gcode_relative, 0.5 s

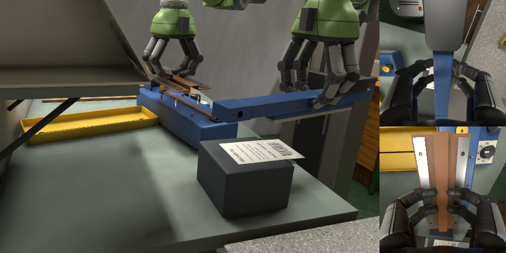R 566 84 131, 0 0 -100, -100 2 0, 16, tips 20 -16 130, 18 15 130, -18 15 130, -18 -16 130. L 483 396 160, 0 0 -100, 1 100 0, 29, tips 18 22 146, 18 -23 146, -18 -23 146, -18 22 146. Base. Camera 926 731 292, -50 -79 -35, -85 52 5

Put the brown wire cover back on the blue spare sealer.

T1 G91 G1 X-36.6 Y2.0 Z-33.7 A-0.3 B-0.4 C1.1 S0.6
T2 G91 G1 X-0.4 Y0.1 Z0.1 A0.0 B0.0 C0.0 S14.2
